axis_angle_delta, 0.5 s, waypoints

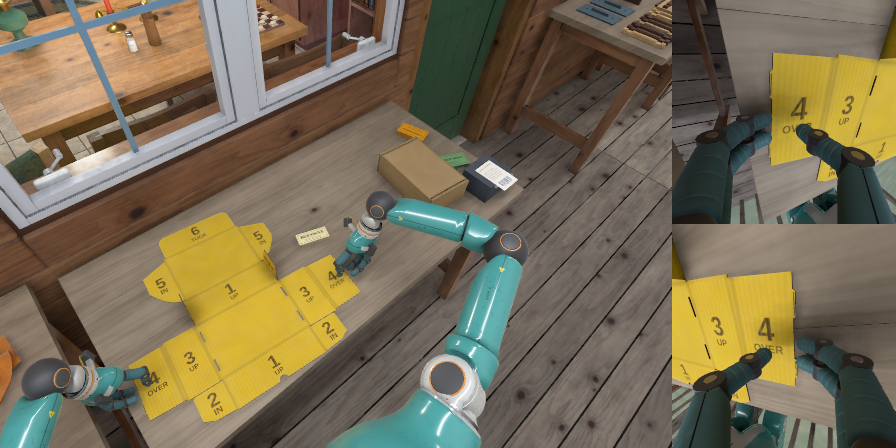R 510 -314 29, 1 37 -93, -6 -93 -37, 26, tips 0 -22 145, 12 22 146, -12 21 147. L 546 256 30, -2 -37 -93, -5 -93 37, 26, tips 0 22 145, 12 -21 147, -12 -21 146. Base. Camera 75 113 1006, 47 -40 -79, -61 -79 4

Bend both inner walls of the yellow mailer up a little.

right position: 0.0 0.1 -0.9; thumb: 0.0 0.0 0.0; index: 0.0 0.0 0.0; middle: 0.0 0.1 0.0
left position: 0.0 0.0 -0.9; gripper: 2.6; thumb: 0.0 0.0 0.0; index: 0.0 0.0 0.0; middle: 0.0 0.0 0.0
base: 0.0 0.0 0.0
